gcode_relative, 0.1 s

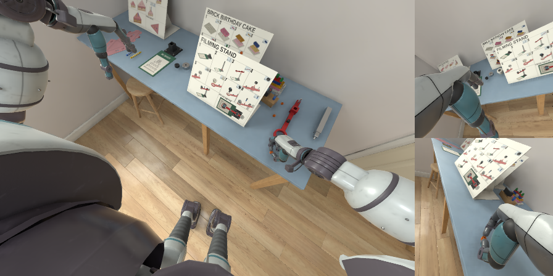R 468 -220 21, -4 8 -100, 91 42 0, 1, tips 24 42 133, 27 71 135, 9 54 86. L 493 449 347, 0 0 -100, -100 0 0, 119, tips 21 14 152, 30 -130 154, 6 -130 154. Base. Camera 162 18 679, 39 13 -91, 31 -95 0

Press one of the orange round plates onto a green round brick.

T1 G91 G1 X18.6 Y-0.2 Z8.0 A0.0 B0.0 C-1.6 S0.0
T1 M100 (thumb) -0.9 1.1 -0.9
T1 M100 (index) 0.1 -1.1 -1.8
T1 M100 (middle) 0.0 0.0 -2.1
